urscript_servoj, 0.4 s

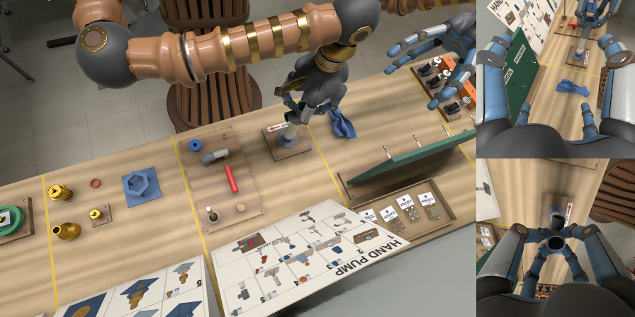R joints -4 82 -82 92 81 -99 -62, 528 248 229, 0 -1 -100, -92 39 -1, 32, tips 0 -25 178, 26 0 179, 0 26 178, -25 0 178. L joints 93 40 -45 108 97 -110 79, 501 540 280, 44 -68 -59, -43 -73 53, 195, tips 0 110 179, 110 0 179, 0 -110 179, -110 0 179. Torso joints 339. Camera 855 15 816, -32 6 -95, 11 99 3
servoj([-0.0782, 1.4243, -1.4225, 1.6066, 1.4200, -1.7268, -1.0803]) # right
rq_move(213) # right
set_thumb([0.000, -0.025, 0.178]) # right
set_index([0.026, 0.000, 0.179]) # right
set_middle([0.000, 0.026, 0.178]) # right
set_ring([-0.025, 0.000, 0.178]) # right
servoj([1.6202, 0.7055, -0.7861, 1.8893, 1.6948, -1.9135, 1.3769]) # left
rq_move(0) # left
set_thumb([0.000, 0.110, 0.179]) # left
set_index([0.110, 0.000, 0.179]) # left
set_middle([0.000, -0.110, 0.179]) # left
set_ring([-0.110, 0.000, 0.179]) # left
set_torso([0.339])

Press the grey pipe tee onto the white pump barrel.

servoj([-0.0751, 1.4196, -1.4256, 1.6070, 1.4151, -1.7232, -1.0831]) # right
rq_move(232) # right
set_thumb([0.000, 0.002, 0.160]) # right
set_index([-0.016, 0.000, 0.150]) # right
set_middle([0.001, -0.014, 0.150]) # right
set_ring([0.014, 0.000, 0.150]) # right
